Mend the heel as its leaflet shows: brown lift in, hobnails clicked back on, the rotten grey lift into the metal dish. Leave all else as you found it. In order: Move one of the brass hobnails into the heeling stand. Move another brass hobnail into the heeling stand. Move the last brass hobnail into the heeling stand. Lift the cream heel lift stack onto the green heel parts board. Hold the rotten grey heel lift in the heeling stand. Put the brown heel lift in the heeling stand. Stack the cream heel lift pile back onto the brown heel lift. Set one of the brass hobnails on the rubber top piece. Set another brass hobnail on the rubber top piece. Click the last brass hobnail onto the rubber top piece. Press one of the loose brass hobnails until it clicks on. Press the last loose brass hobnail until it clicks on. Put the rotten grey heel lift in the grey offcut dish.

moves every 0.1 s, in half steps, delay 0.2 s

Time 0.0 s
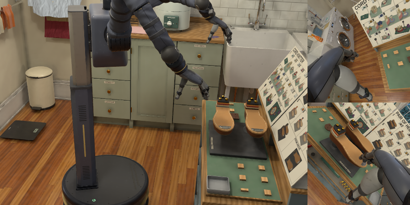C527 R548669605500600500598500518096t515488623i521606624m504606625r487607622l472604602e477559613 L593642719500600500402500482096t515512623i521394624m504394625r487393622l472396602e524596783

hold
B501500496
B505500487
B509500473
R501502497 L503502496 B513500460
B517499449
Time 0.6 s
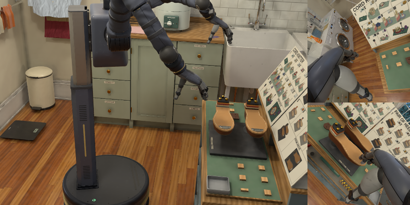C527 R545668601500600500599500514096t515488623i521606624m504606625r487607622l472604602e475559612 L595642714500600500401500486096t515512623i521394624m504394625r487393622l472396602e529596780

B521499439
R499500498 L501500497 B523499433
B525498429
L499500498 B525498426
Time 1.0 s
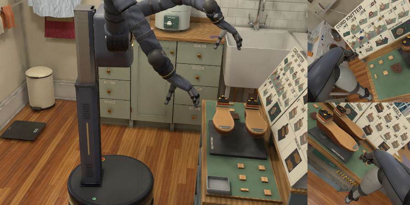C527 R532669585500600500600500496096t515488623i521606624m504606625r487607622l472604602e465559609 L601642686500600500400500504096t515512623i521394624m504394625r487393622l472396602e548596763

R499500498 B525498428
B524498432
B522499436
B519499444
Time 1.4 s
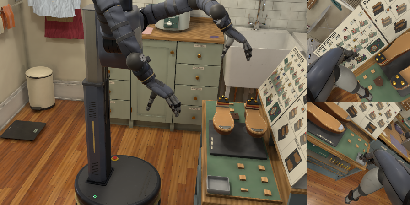C527 R512669568500600500597500474096t515488623i521606624m504606625r487607622l472604602e452559607 L602643651500600500404500526096t515512623i521394624m504394625r487393622l472396602e567596739

L500498504 B516499453
B512499464
B508500477
R502498504 L500498504 B504500491
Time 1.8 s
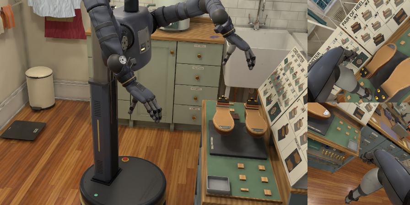C527 R496669560500600500592500460096t515488623i521606624m504606625r487607622l472604602e443559607 L599643629500600500408500540096t515512623i521394624m504394625r487393622l472396602e577596721

L501498506
R502498504
hold
hold
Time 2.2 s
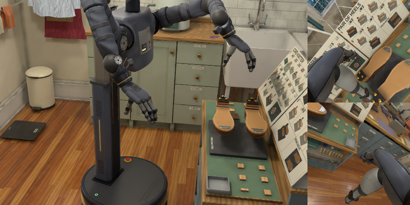C527 R495669559500600500591500458096t515488623i521606624m504606625r487607622l472604602e443559607 L598642627500600500409500542096t515512623i521394624m504394625r487393622l472396602e578596719

hold
hold
Li498500500m500512501r500507501l500501500
Li496500500m500543488r500533498l502518507
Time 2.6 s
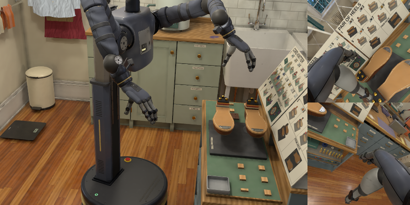C527 R495669559500600500591500458096t515488623i521606624m504606625r487607622l472604602e443559607 L598642627500600500409500542096t515512623i521394624m504394625r487393622l472396602e578596719

Li495500500m501558464r502561474l505549500
Lm502544455r502555453l507562474
Li498500500m502519466r504530452l505543455
Lr502507473l503515462
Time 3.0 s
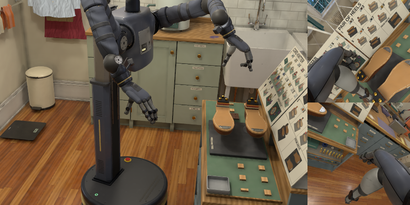C527 R495669559500600500591500458096t515488623i521606624m504606625r487607622l472604602e443559607 L598642627500600500409500542073t515512623i516395624m505452593r489454597l475446601e578596719

Lm500502493r500501492l501500480
Lm500501495r500500495
Ll501500496
R500500496499502498500
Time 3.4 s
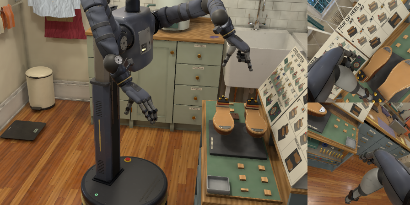C527 R495669559500600500591500458096t515488623i521606624m504606625r487607622l472604602e443559607 L598642627500600500409500542072t515512623i515395624m506457576r490460570l479461561e578596719

R501500484496502497500 Ll500500499
R501500472493504495500
R503502462491508491500
R503504453490510489500
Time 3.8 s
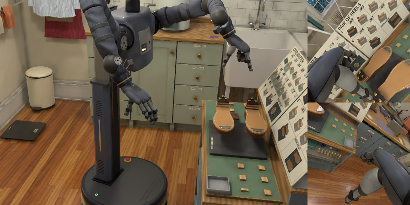C527 R496669556502600497590497457096t515488623i521606624m504606625r487607622l472604602e440561605 L598642627500600500409500542072t515512623i515394624m506457574r490460567l479461560e578596719

R503506446488512490500
R506510438488514490500
R510514436487516489500
R512520437488516490500
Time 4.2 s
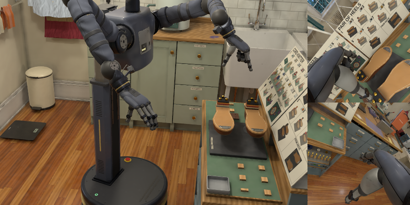C527 R497670544509599489585486449096t515488623i521606624m504606625r487607622l472604602e429571599 L598642627500600500409500542072t515512623i515394624m506457574r490460567l479461560e578596719

R518526439491516491500e458590459
R527532443495516494500e465602455
R539536450499516494500e476612454
R551538460501514497500e494616454
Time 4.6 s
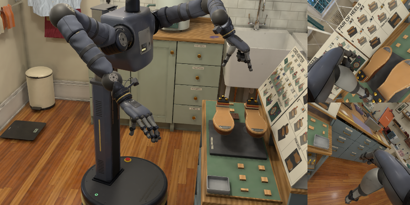C527 R501676530514597481577477440096t515488623i521606624m504606625r487607622l472604602e420591590 L598642627500600500409500542072t515512623i515394624m506457574r490460567l479461560e578596719

R564538471504510500500e513612455
R577532483507506501500e530606457
R589528494508502503500e551592460
R599520507509496504500e565580461
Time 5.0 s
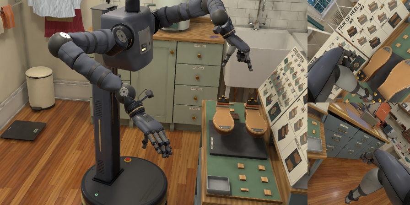C527 R515684523513598484572479433096t515488623i521606624m504606625r487607622l472604602e423615580 L598642627500600500409500542072t515512623i515394624m506457574r490460567l479461560e578595719

R603512520510492506500e571576467
R607498528508490507500e578562473
R603490537508486507500e587546477
R599478543506484508500e584528483
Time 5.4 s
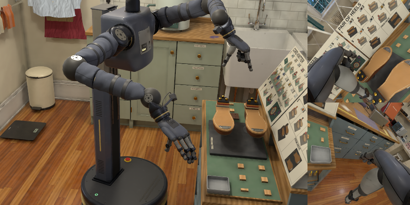C527 R537687527509599493576488436096t515488623i521606624m504606625r487607622l472604602e439632572 L598642627500600500409500542072t515512623i515394624m506457574r490460567l479461559e578596719

R590476548506484508500e578516489
R580470546504484507500
R567470542503484505500
R555472537503486505500
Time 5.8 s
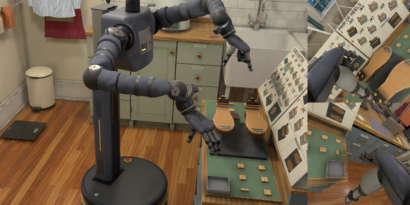C527 R557682537504600498584496445096t515488623i521606624m504606625r487607622l472604602e457636570 L598642627500600500409500542072t515512623i515394624m506457574r490460567l479461560e578596719

R544476531500490504500
R530480523499492503500
R516486514501494502500
hold
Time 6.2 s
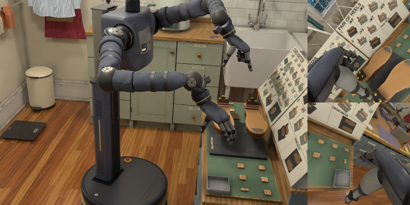C527 R567677543500600499588499453096t515488623i521606624m504606625r487607622l472604602e467637570 L598642627500600500409500542072t515512623i515394624m506457574r490460567l479461560e578596719

hold
R500500500
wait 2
L500500500498500501500
L494502497496500505500
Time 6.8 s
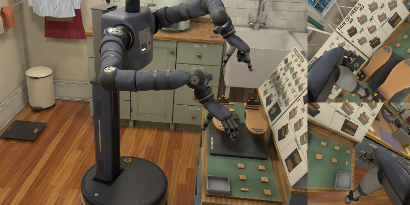C527 R568676544500600500589500454096t515488623i521606624m504606625r487607622l472604602e468637570 L598642627500600500409500542072t515512623i515394624m506457574r490460567l479461559e578596719

L485508490492498511500
L478512480486496516500e503506501
L470512473478494523500e504504503
L461512469474492532500e505510506
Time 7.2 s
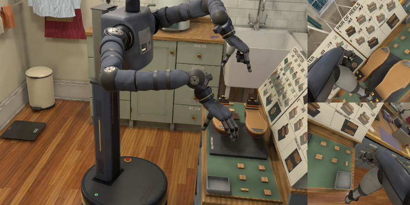C527 R568676544500600500589500454096t515488623i521606624m504606625r487607622l472604602e468637570 L596644625494600495409496541072t515512623i515394624m506457574r490460567l479461559e579597719

L455510465470490538500e508516507
L447506460465488545500e511518508
L443500455463484553500e512520510
L440490455461478563500e512522505
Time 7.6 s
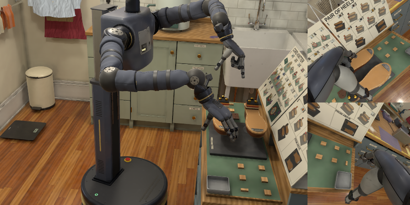C527 R568676544500600500589500454096t515488623i521606624m504606625r487607622l472604602e468637570 L586646616470592473409481537072t515512623i515394624m506457574r490460567l479461559e580600720

L439478453459474573500e513526507
L445464454459470580500e514528513
L455452458460468588500e514530513
L471440461461464597500e514532513
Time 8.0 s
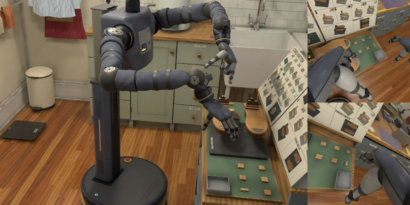C527 R568676544500600500589500454096t515488623i521606624m504606625r487607622l472604602e468637570 L571641605440555442421448532072t515512623i515394624m506457574r490460567l479461559e583605722

L490432467463460605500e514534518
L510430477466458612500e514538518
L536432486470458620500e513540516
L558440494470458624500
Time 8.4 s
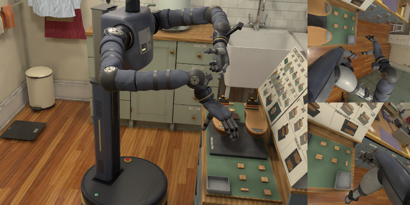C527 R568676544500600500589500454096t515488623i521606624m504606625r487607622l472604602e468637570 L567625595445487418467413536072t515512623i515394624m506457574r490460567l479461559e585612725

L573450505470458628500
L577458514470460633500
L568462518471466635500
L548466518471474630500e501506502
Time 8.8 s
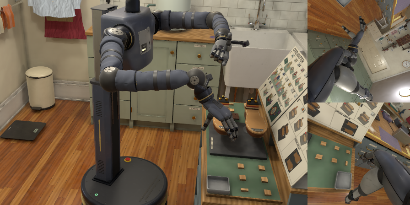C527 R568676544500600500589500454096t515488623i521606624m504606625r487607622l472604602e468637570 L583611595511444418536425556072t515512623i515394624m506457574r490460567l479461559e588619728

L524472517472480623500e498494496
L508478516470484620500e496488493
L504496521472484619500e497490495
L509520527474480618500e499502498
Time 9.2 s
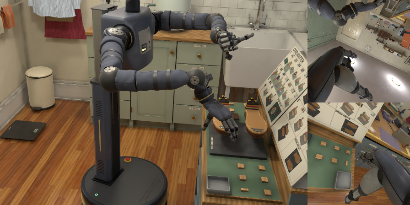C527 R568676544500600500589500454096t515488623i521606624m504606625r487607622l472604602e468637570 L594605599572472436566496575072t515512623i515394624m506457574r490460567l479461559e587619727

Re499494498 L521552536477472616500e503518496
L533580546482464609500e503528501
L537600557487456600500e505534509
L532614565491454591500e506540511
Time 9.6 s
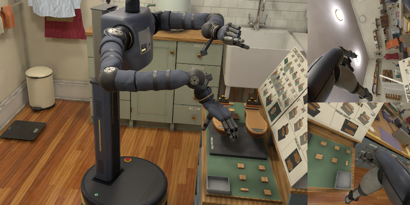C527 R568676544500600500589500454096t515488623i521606624m504606625r487607622l472604602e468636570 L598615607580533451525557579072t515512623i515394624m506457574r490460567l479461559e588622727

L522614568495452581500e504546512
L509610570500452574500e503542514
L499602571505454565500e500536509
L491590570507456557500e500536513
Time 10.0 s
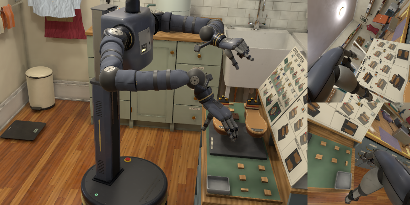C527 R568676544500600500589500454096t515488623i521606624m504606625r487607622l472604602e468637570 L603641622555579472457556571072t515512623i515394624m506457574r490460567l479461559e589631731

L485580566508458550500e499532512
L482570561508462541500e499528512
L481558555509468534500e498526510
L481546550510472528500e497520504
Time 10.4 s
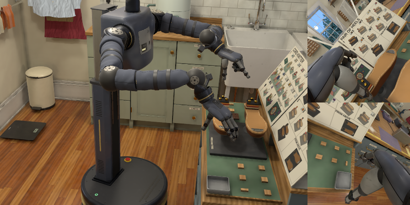C527 R568676544500600500589500454096t515488623i521606624m504606625r487607622l472604602e468636570 L599661637524596488419526552072t515512623i515394624m506457574r490460567l479461559e589639733

L482536543510476524500e498516505
L485526532509482518500e498510501
L490520523506486512500
L492512515504492507500
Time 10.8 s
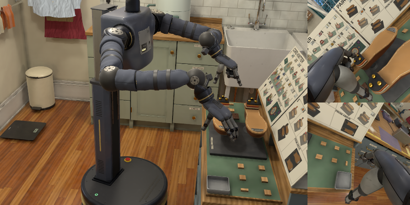C527 R568676544500600500589500454096t515488623i521606624m504606625r487607622l472604602e468636570 L594671648505600497406505535072t515512623i515394624m506457574r490460567l479461559e588642735

L497504508
hold
L500500500
hold
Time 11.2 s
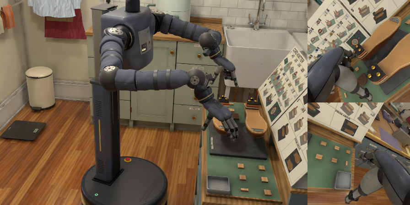C527 R568676544500600500589500454096t515488623i521606624m504606625r487607622l472604602e468636570 L592674651500600500405500530072t515512623i515394624m506457574r490460567l479461559e588644736

hold
Lt500492502i500508502
Lt500488501i500511501
L500500500500498500500t500489501i500512501
Lt500490499i500512494
Lt500491493i500513487
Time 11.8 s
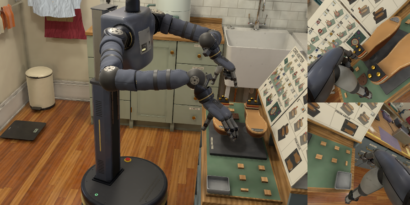C527 R568676544500600500589500454096t515488623i521606624m504606625r487607622l472604602e468636570 L592674651500600500405500530057t515503625i515404625m506457574r490460567l479461559e588644735

Lt500488486i501512483
Lt501489484i501510488
Lt501489488i501510495
Lt501488494i501510499
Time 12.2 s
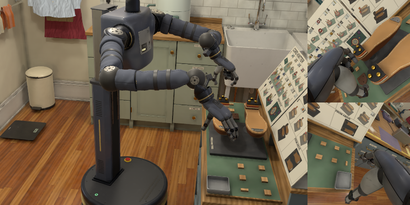C527 R568676544500600500589500454096t515488623i521606624m504606625r487607622l472604602e468636570 L592674651500600500404500530034t516489615i516421610m506457574r490460567l479461559e588644735

Li501505500
Lt500497500i500504500
Li500502500
Lt500501500
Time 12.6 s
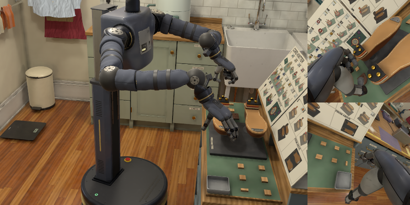C527 R568676544500600500589500454096t515488623i521606624m504606625r487607622l472604602e468636570 L592674651500600500405500530017t517476606i517431608m506457574r490460567l479461559e588644735

Lt500497500
Lt500499499i500502499r500499499
Lt501494498i501506498m500500498r500499498l500500499
Lt500499499i500501499m500499500r500500499l501500500
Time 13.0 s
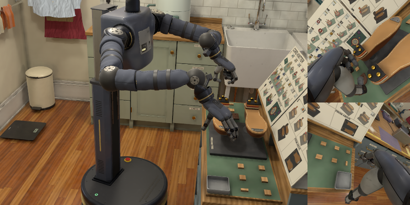C527 R568676544500600500589500454096t515488623i521606624m504606625r487607622l472604602e468636570 L592674651500600500405500530015t517476607i517433608m506457574r490460567l479461559e588644735

Lt501494499i501504499m500500499r500500498l500500499
L501508502t500500501i499497501m500500501r500500501l500500501
L502524504m500500501
L504540503i499497501
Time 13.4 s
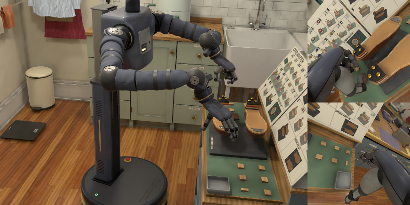C527 R568676544500600500589500454096t515488623i521606624m504606625r487607622l472604602e468636570 L592674651500600500405500530009t517471605i518437606m506457573r490460565l479461559e588644735

L506552503
L505554504
L502548504
L500540500500500500500e496512502
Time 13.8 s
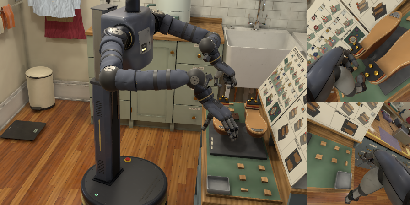C527 R568676544500600500589500454096t515488623i521606624m504606625r487607622l472604602e468636570 L593683652500600500404500530012t517472606i517434608m506456574r490460566l479461560e587650738

L500532500
L500518500
L498508501
hold
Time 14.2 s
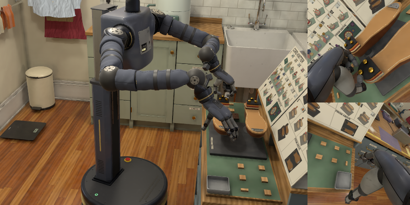C527 R568676544500600500589500454096t515488623i521606624m504606625r487607622l472604602e468636570 L593691652500600500404500530012t517472606i517434608m506456574r490460566l479461560e586652738

hold
L500500500
Lt501495500i501505500
hold
Lt500496500i500505500
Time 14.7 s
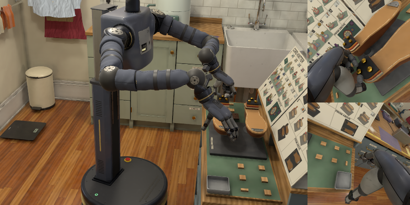C527 R568676544500600500589500454096t515488623i521606624m504606625r487607622l472604602e468636570 L593692652500600500404500530011t517472606i517434608m506456574r490460566l479461560e586652738

Lt500498500i500505500
Lt500503500i501505500
Li501505500
R500500500 Li501505500
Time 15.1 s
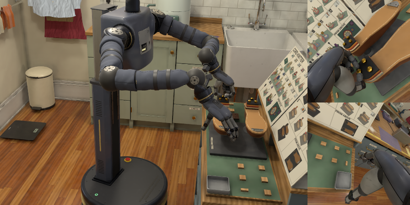C527 R568676544500600500589500454096t515488623i521606624m504606625r487607622l472604602e468636570 L593692652500600500404500530004t518468607i518441608m506457574r490460566l479461560e586652738

Lt500499500i500501500
Lt501490496i501507495m500500498r500500498l500500498
Lt502482492i503514490m500500497r500500497
Lt502479488i504519486m500500497l501500497
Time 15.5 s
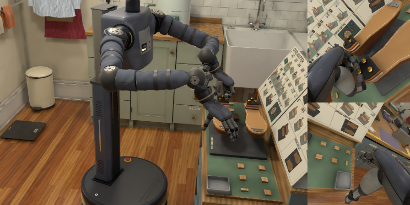C527 R568676544500600500589500454096t515488623i521606624m504606625r487607622l472604602e468636570 L593692652500600500404500530003t518469606i519444608m506456574r490460566l479461559e586652738

Lm500500497r500500497
L500498500t502478487i505522484m500500497r500500497l501499497
L500494500m500500497r500500497
L500488500m500500497r500500497l500500498
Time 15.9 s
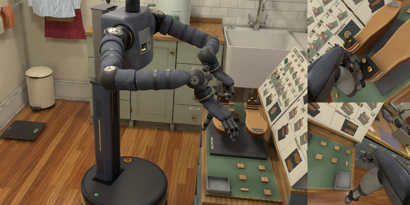C527 R568676544500600500589500454096t515488623i521606624m504606625r487607622l472604602e468636570 L593692652500600500405500530001t518466606i519444608m506456570r490460562l479460556e586652738

L500486500m500500497r500500497l500500498
L500478500
L500470500i505522481m500500497r500499497l500499498
L498478501t503476483i506524480l500499498
